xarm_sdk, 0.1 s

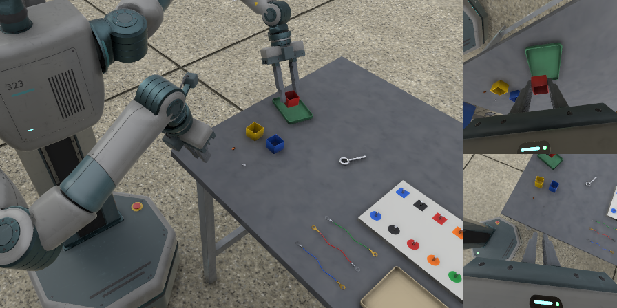R 430 235 200, -15 39 -91, 94 35 0, 14. L 271 668 68, 50 -11 -86, 22 97 0, 39. Camera 1023 -113 915, -56 41 -72, 59 81 1
right.set_servo_cartesian([429.7, 235.3, 200.1, -179.9, -24.3, 110.4])
right.set_gripper_position(94)
left.set_servo_cartesian([271.1, 668.0, 67.8, 180.0, 31.1, 167.1])
left.set_gripper_position(260)

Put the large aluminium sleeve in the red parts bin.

right.set_servo_cartesian([430.2, 235.1, 200.0, -179.9, -24.3, 110.4])
left.set_servo_cartesian([259.5, 688.6, 59.5, 180.0, 31.1, 170.7])
left.set_gripper_position(194)
